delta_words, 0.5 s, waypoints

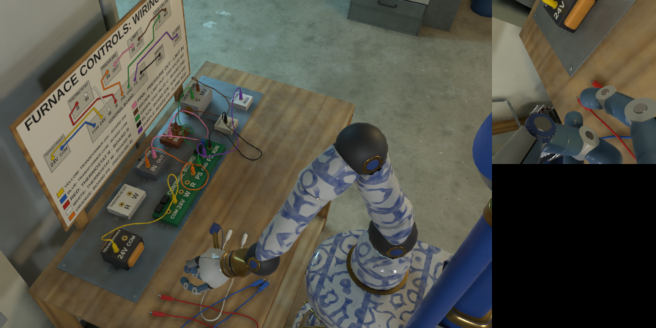R -143 1088 545, -74 65 19, 63 76 -16, 24, tips 0 29 102, 13 7 146, -14 8 146. Base. Camera 2071, 1 77 63, 100 -1 0

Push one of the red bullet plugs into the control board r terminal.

R left 5 down 76 near 2t500500500i500500500m501500499
